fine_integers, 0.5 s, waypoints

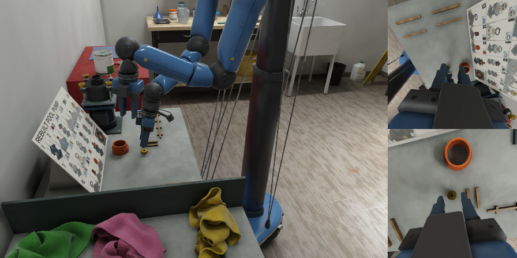R 444 54 63, 24 -2 -97, -6 -100 1, 42. L 490 175 258, 8 0 -100, 88 -47 7, 32. Base. Camera 483 1106 724, -20 -84 -50, -97 23 1
44429,5435,6306,31037,-938,3769,4188,49039,17458,25767,26500,15983,1031,3154,0,0,0

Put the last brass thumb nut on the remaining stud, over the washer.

44321,5792,1914,31122,-974,3826,4188,49048,17452,25760,26498,15982,1027,3154,10,8,1
